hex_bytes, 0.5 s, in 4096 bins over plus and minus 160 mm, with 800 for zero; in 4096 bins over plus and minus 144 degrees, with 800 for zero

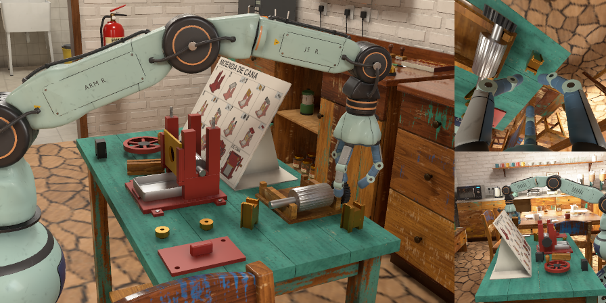R 270 424 1018, -3 100 -1, 44 1 -90, 57, tips 0 -23 147, 20 11 146, -55 32 147. Base. Camera 540, 1 34 94, 100 -2 0

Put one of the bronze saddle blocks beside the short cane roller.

8808BC8EB7FC80F7E0997800800800800800800800800800800800800
